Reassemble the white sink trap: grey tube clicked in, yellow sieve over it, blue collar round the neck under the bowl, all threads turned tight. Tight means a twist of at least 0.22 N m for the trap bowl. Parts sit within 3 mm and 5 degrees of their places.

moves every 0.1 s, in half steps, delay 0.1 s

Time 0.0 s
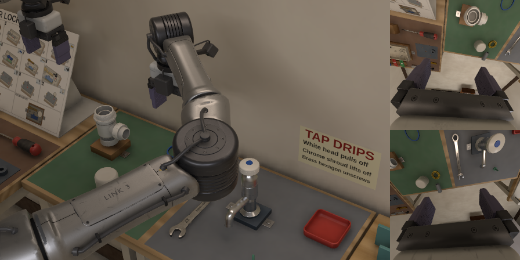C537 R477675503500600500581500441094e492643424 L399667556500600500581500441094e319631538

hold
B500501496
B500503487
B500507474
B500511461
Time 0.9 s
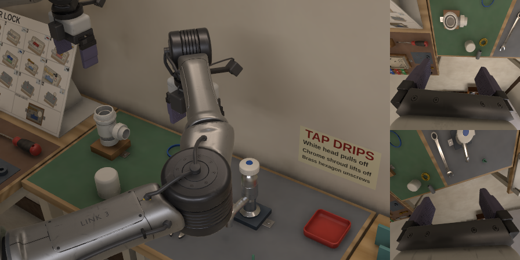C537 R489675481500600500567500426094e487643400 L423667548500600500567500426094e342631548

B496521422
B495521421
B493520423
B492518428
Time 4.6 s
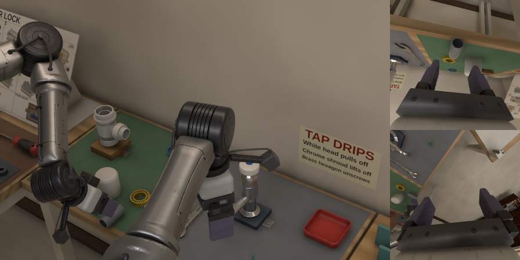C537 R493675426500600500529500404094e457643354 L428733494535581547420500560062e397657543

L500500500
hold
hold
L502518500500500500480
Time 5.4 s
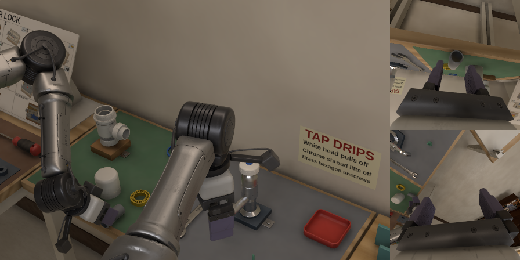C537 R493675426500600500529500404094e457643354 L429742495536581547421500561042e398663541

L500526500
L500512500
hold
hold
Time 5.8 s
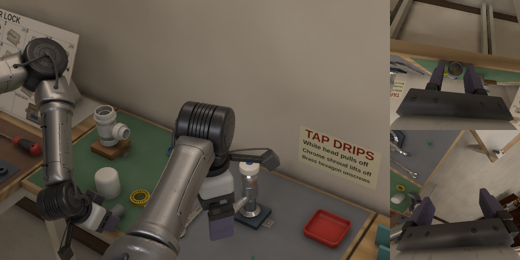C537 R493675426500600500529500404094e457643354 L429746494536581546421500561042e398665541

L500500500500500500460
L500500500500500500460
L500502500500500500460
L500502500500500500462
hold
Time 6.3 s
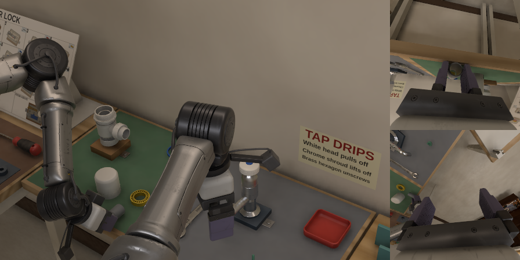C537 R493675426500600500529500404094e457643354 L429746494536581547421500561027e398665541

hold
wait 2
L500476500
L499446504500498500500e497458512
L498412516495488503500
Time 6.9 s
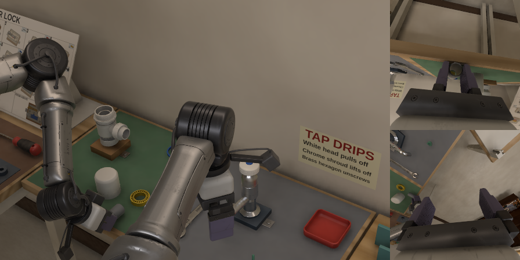C537 R493675426500600500529500404094e457643354 L429743494536581546421500561027e398662542

L497392530490476506500
L490390553479458512500
L486404571470442514500
L483422584464430512500
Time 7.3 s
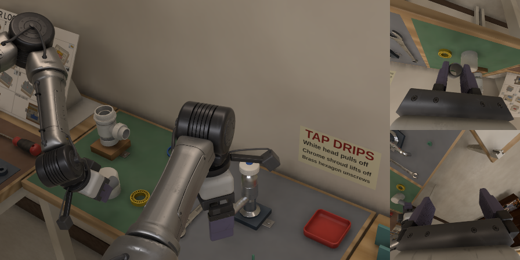C537 R493675426500600500529500404094e457643354 L428722502521588543409501542027e386648553

L484436589459424509500e396470560
L485448591456420502500
L489456592456418496500
L489466594457416490500
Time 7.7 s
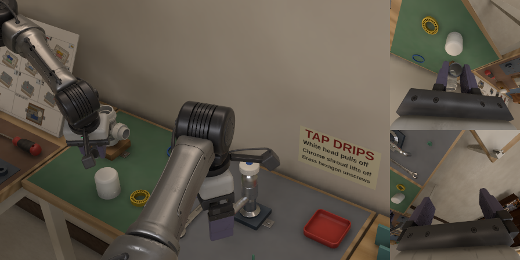C537 R493675426500600500529500404094e457643353 L424708523498599516402501480027e363645565

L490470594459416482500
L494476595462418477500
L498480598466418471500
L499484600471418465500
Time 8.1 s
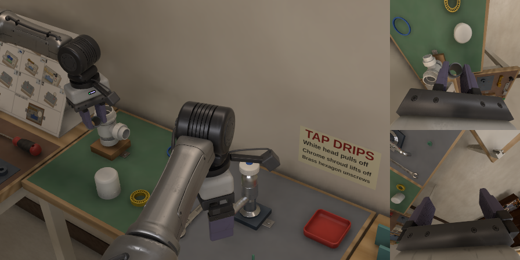C537 R493675426500600500529500404094e457643353 L423702543512599489431500427027e339648571

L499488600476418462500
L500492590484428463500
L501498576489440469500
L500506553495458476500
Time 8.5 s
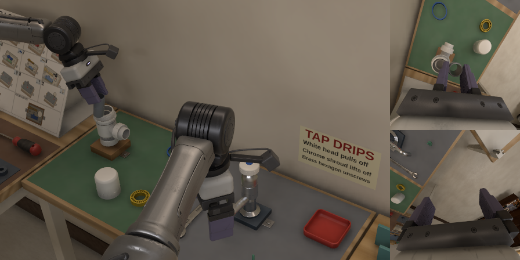C537 R493675426500600500529500404094e457643354 L423700561540591489473500404026e322650571

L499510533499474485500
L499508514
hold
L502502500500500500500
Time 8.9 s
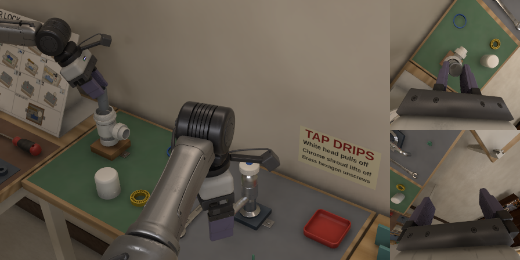C537 R493675426500600500529500404094e457643354 L423702567550587495489500401026e319651571

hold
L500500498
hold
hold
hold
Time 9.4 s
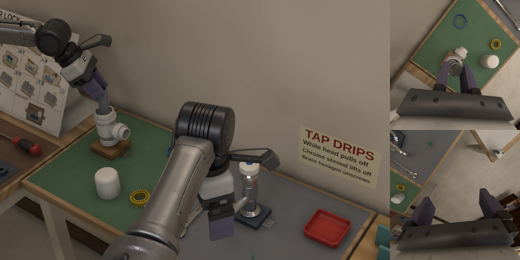C537 R493675426500600500529500404094e457643354 L423702567550587495489500401026e319651571

L496504501497500485500
L489508502496500472500
L485518503498500473500
L491522502498500481500
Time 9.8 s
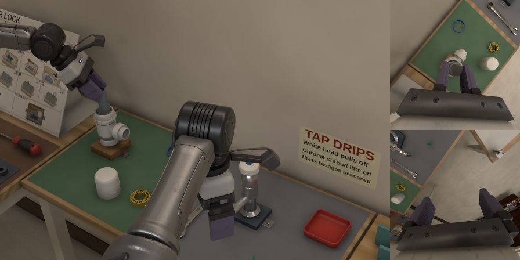C537 R493676426500600500529500404094e457643354 L421705567563578494490500401026e313651570

L498520500
L500514500
L500512500500500500500
L500510500
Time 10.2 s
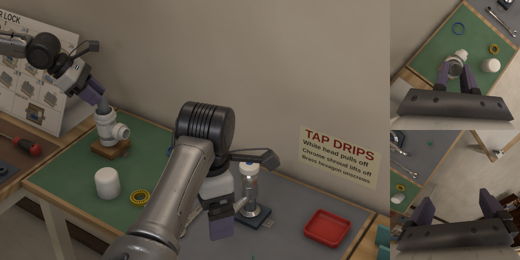C537 R493675426500600500529500404094e457643354 L421707567565576493489500401026e312652570

hold
hold
L500508500
L498508501
hold
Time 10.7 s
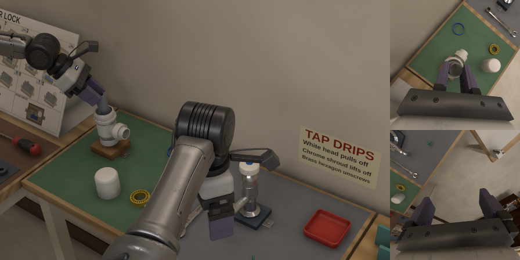C537 R493675426500600500529500404094e457643354 L421707567565575493489500401026e312652569

L496506501
L494506501
L494506499
L496506499
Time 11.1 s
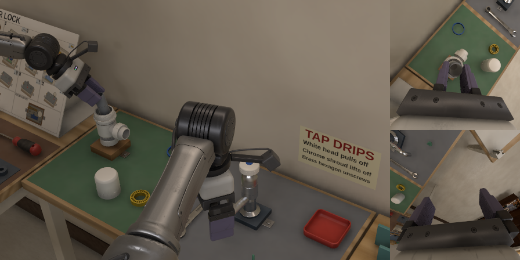C537 R493675426500600500529500404094e457643353 L420707567565576493489500401026e311652569

hold
hold
L502500500
hold
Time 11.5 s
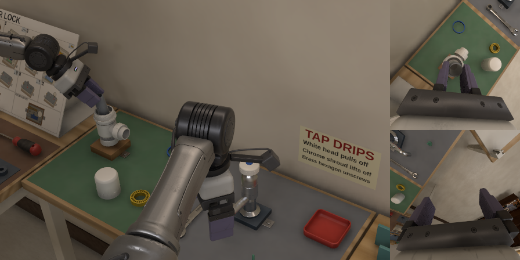C537 R493675426500600500529500404094e457643354 L420708567564576493489500401026e311652569

hold
L500510500
L500520500
L500526500
L498532500
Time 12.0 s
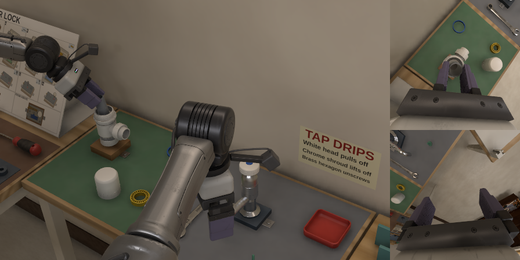C537 R493675426500600500529500404094e457643354 L421709567566575493489500401026e312652569

L498538500
L496544499
L496544499
L496540501
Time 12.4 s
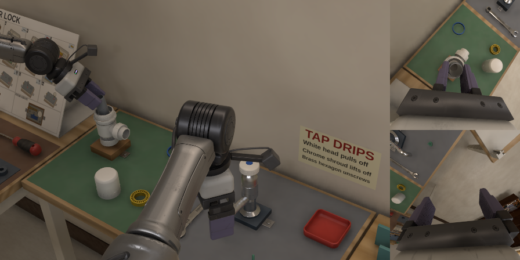C537 R493675426500600500529500404094e457643353 L421710567567574492489499401026e311652569

hold
hold
L496540499
L496542499
L494544499
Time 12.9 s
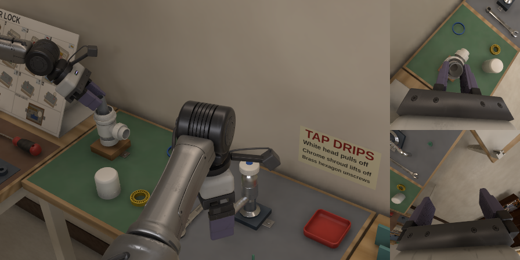C537 R493675426500600500529500404094e457643353 L421710567567573492489499401026e312652569

L494546499
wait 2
L494546499
L494548499
L494550499
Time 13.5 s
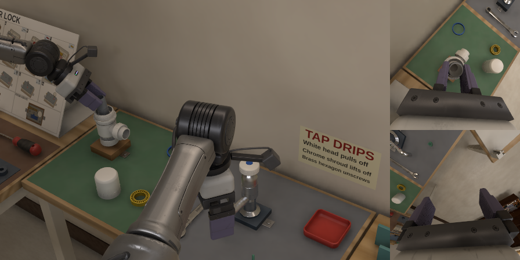C537 R493675426500600500529500404094e457643354 L421711567568573492489500401026e312652569

L494552499
hold
L499502498498500500500
R499502498
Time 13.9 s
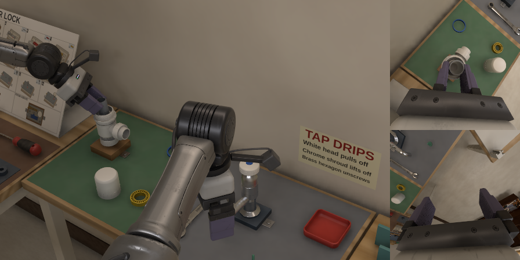C537 R493675426500600500529500404094e457643353 L421713567566575492489500401026e312653570

hold
hold
hold
hold
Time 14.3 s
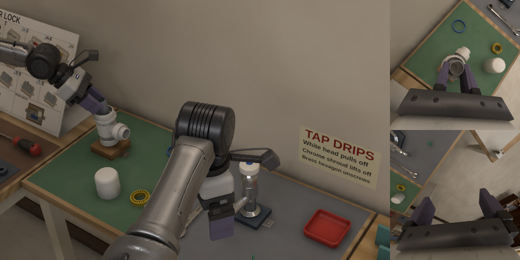C537 R493675426500600500529500404094e457643353 L421713567567574492489499401026e313653570

hold
hold
L499502498500500500518
hold
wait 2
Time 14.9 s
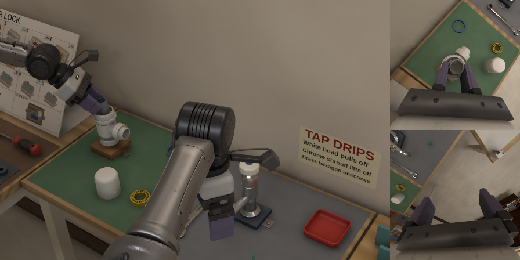C537 R493676426500600500529500404094e457643353 L421714567567574492489499401038e312653570

hold
hold
L500500500
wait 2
L500478500
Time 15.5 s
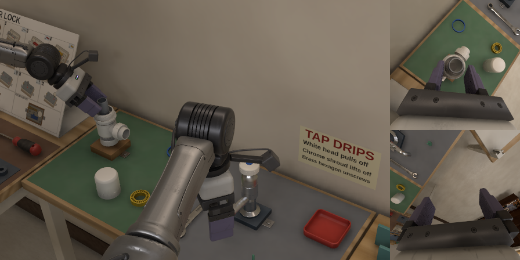C537 R493676426500600500529500404094e457643353 L421714567567574492489499401044e312653570

L500456500501500502500
L502450500502500517500
L504462499502500535500
L508476500505500559500
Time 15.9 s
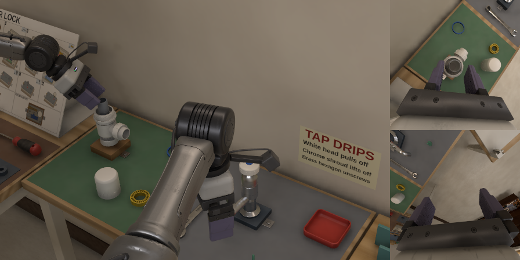C537 R493676426500600500529500404094e457643353 L421706567561579493489499401044e314652570

L510490500509500576500
L508498500509500576500
L507506497507500565500e611490501
L502516499506500545500
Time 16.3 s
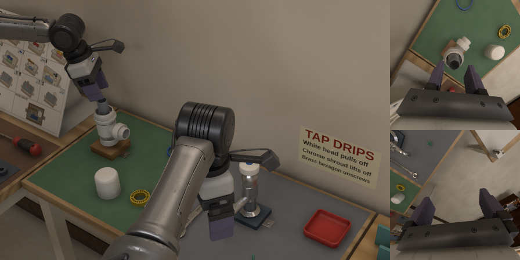C537 R493675426500600500529500404094e457643353 L422703567516599498490499401044e336650571

L502522500505500524500
L498518501
L498508500
hold
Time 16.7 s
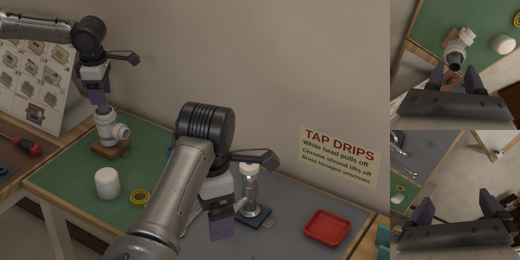C537 R493676426500600500529500404094e457643353 L422707567500600500490500401044e341650571

hold
L502500500500498500466
hold
hold
hold
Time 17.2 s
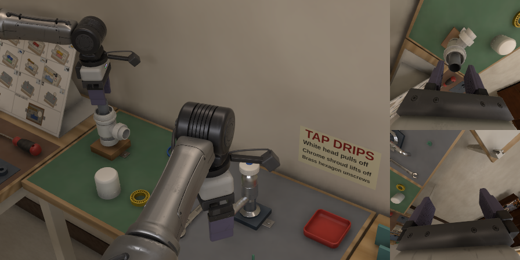C537 R493676426500600500529500404094e457643353 L423707567500600500491500400044e342650571

hold
hold
hold
hold
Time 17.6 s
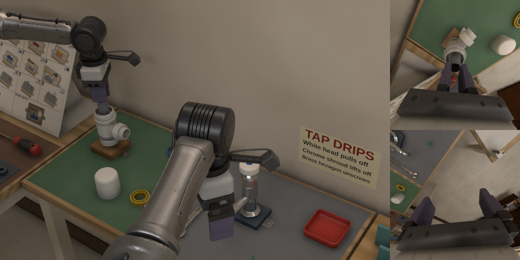C537 R493676426500600500529500404094e457643353 L423707567500600500491500400010e342650571

hold
L500516500
L500530500
L500528500
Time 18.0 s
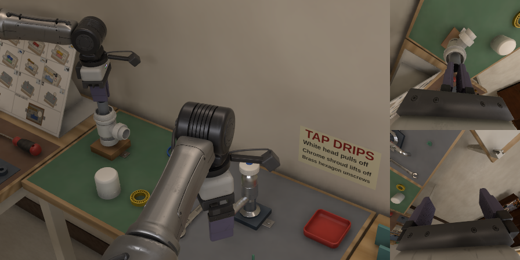C537 R493676426500600500529500404094e457643353 L423709567500600500491500400010e342651571

L498522500
hold
hold
L498512500
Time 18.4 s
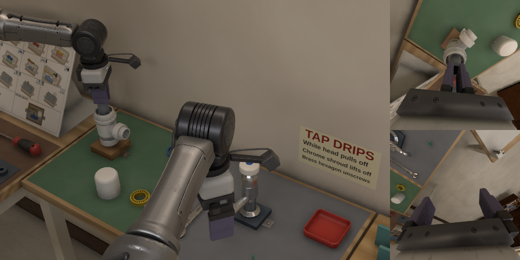C537 R493676426500600500529500404094e457643353 L423709567500600500491500400010e342651571

L498502500
L500494500
L500486500
hold
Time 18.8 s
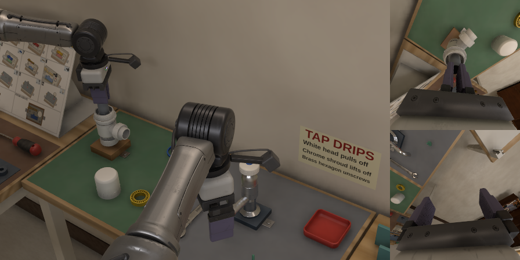C537 R493676426500600500529500404094e457643353 L423708567500600500490500400010e342651571

L500494500
hold
hold
L502480499500500500540
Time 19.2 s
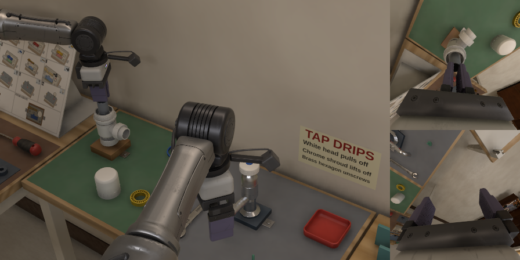C537 R493676426500600500529500404094e457643353 L423707567500600500490500400010e342651571

L505462489500500500540
L516464467500498500540
Re500502500 L528482441500494502540e534488496
L543510413500492502540e556494490
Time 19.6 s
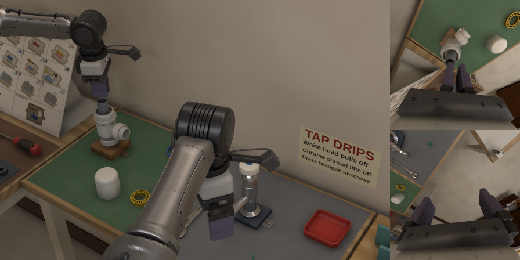C537 R493676426500600500529500404094e457643353 L427701558500600500493500400024e345649570

L550532399500490500540e564504488
L549552394500490500540e574516482
L549560396498490500537e575522478
L548568400498490500500e582526472
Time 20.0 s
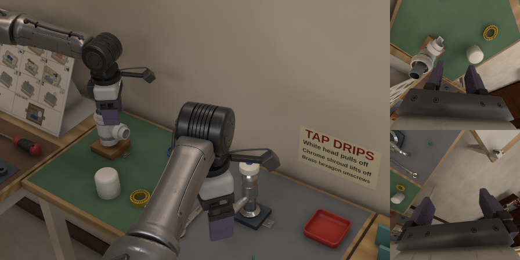C537 R493675426500600500529500404094e457644354 L437712536499600500501500400060e360651566

L545574404500490500500
L541582411500492500500
L535586420500494500500
L528584441500494498500
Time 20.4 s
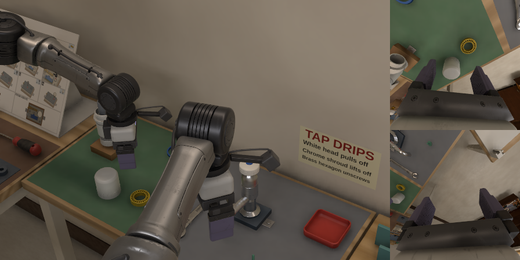C537 R493675426500600500529500404094e457644354 L445729518499600501506501400074e376659559

L520574459
L509556479498498500500
L502538492
L500518500
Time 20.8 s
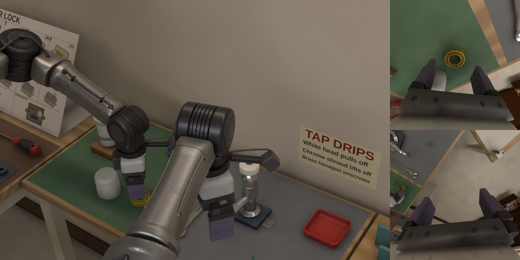C537 R493676426500600500529500404094e457644354 L447739514499600500508500400074e381666555

L502506500
L502500500
hold
hold
L500512500500500500489e505496497
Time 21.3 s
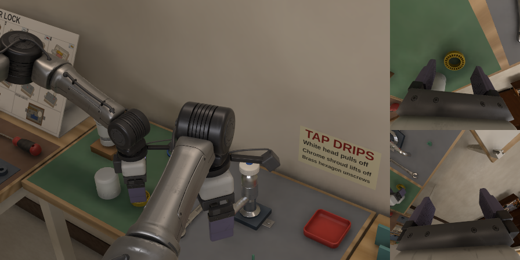C537 R493676426500600500529500404094e457644354 L447740514500600500508500400074e381667555

L502526500e506508493
L502534500e506512493
L500536500e504520493
L500528502e503514495
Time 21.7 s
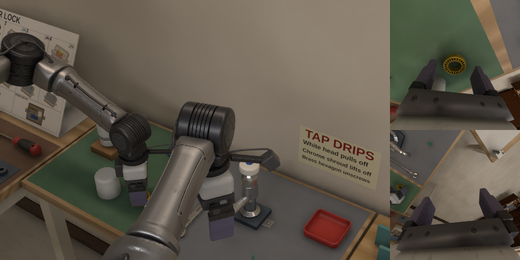C537 R493676426500600500529500404094e457644353 L447745514500600500508500400064e383669553

L500518500
hold
hold
L500500500500500500480
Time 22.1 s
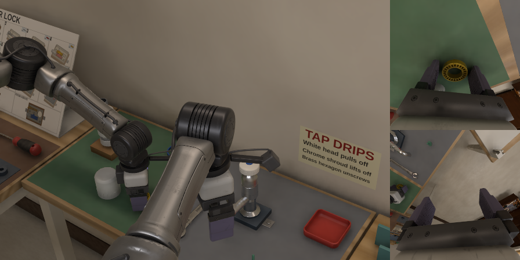C537 R493676426500600500529500404094e457644353 L447749514500600500508500400063e383670553

hold
L500502500
hold
hold
hold
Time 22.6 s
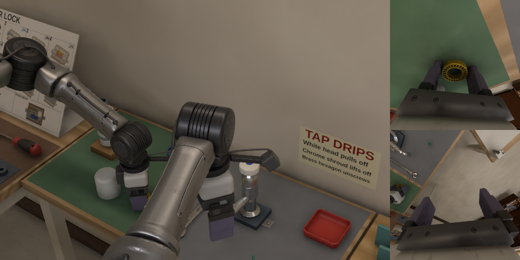C537 R493676426500600500529500404094e457644353 L447749514500600500508500400048e383670553

hold
hold
L500500500500500500495
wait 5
L500476502
L499448504
L495414513
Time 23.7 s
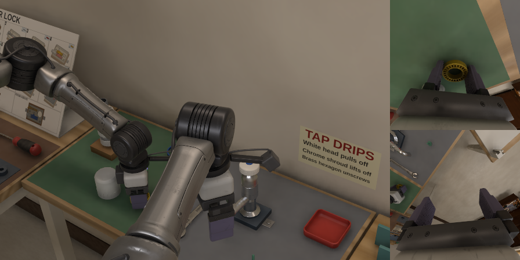C537 R493676426500600500529500404094e457644353 L447744514500600500508500400047e382668554

L488396526
L479388545e453440536
L471392563e444444536
L463402580502500500500e434450536
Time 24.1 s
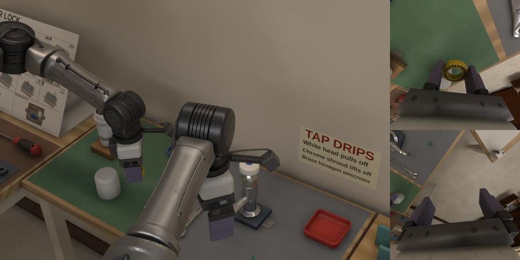C537 R493676426500600500529500404094e457643353 L444724521500600500508500400047e373656561

Re500502500 L456416591e422460535
L450430599e414470534
L449442607e416480528
L448456611e419486520
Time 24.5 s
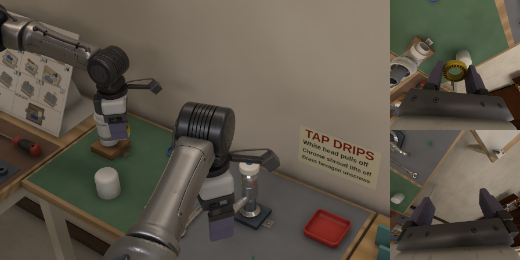C537 R493676426500600500529500404094e457644354 L435707541500600500508500400047e356650568

L448470609e427490516
L453492598
L463508580
L479522548
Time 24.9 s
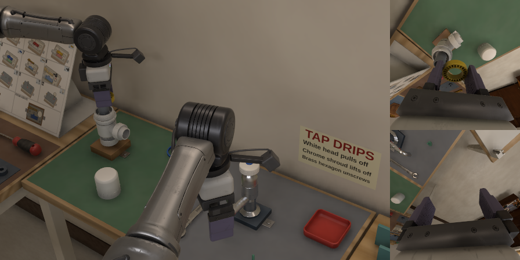C537 R493676426500600500529500404094e457644354 L425703562500600500508500400047e343649570

L491526521
L497520503
hold
hold
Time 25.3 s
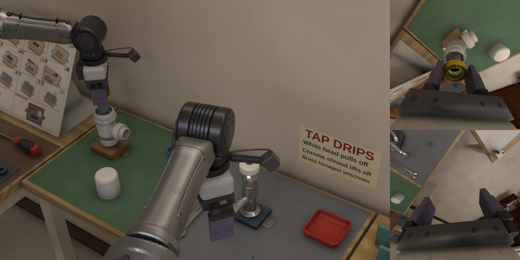C537 R493676426500600500529500404094e457644354 L423707567500600500508500400047e342650571

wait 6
L500502500
L500504500
L500506502
L500510502
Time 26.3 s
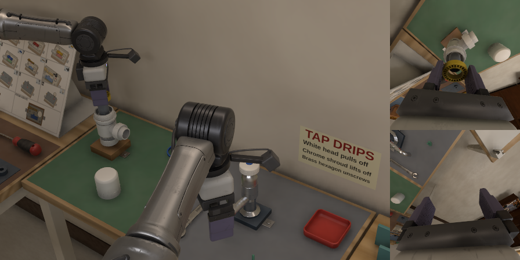C537 R493676426500600500529500404094e457644354 L423707567500600500508500400047e342651571

L500512500
L500512498
L500512500
L500512500
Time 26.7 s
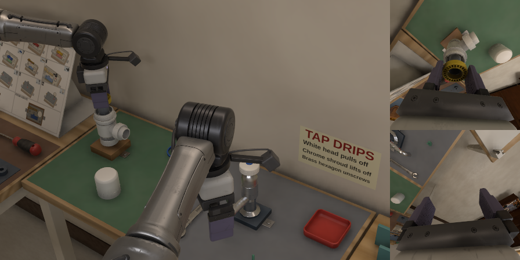C537 R493676426500600500529500404094e457644354 L423710567500600500508500400047e342651571

L500512500
L500512500
L500512500
L500512500
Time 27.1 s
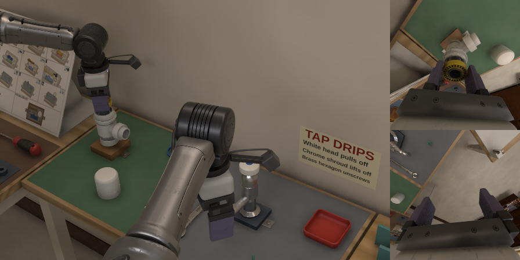C537 R493676426500600500529500404094e457644354 L423713567500600500508500400047e342652571

L500512500
L500512500
L500510500
L500510500
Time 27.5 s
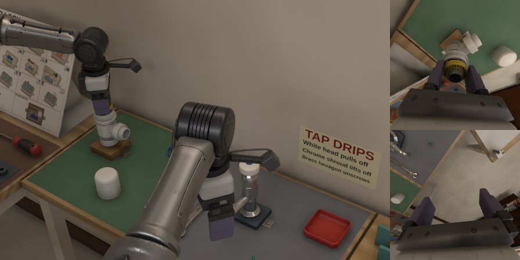C537 R493676426500600500529500404094e457644354 L423715567500600500508500400047e343653570

L500508500
hold
L500502500
hold
